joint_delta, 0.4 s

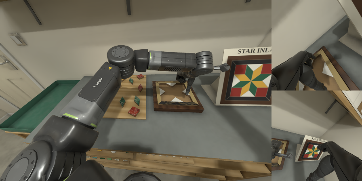R joints 133 18 -83 57 -95 95 -142, 600 -117 1228, 0 0 -100, 100 0 0, 96, tips 15 -12 123, 21 106 124, 4 106 125, -13 107 122, -28 104 102. L joints 113 16 -105 77 69 -82 91, 639 85 921, 0 0 -100, -89 -47 0, 71, tips 15 12 123, 16 -106 124, 6 -44 74, -9 -40 66, -21 -39 59. Torso joints 198. Base. Head 36 35. Camera 137 51 1290, 57 48 -66, 58 -81 -8

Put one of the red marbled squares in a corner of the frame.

L522607509609493517450471t500481495i499523491m500500500r500500500l500500500 B500500500
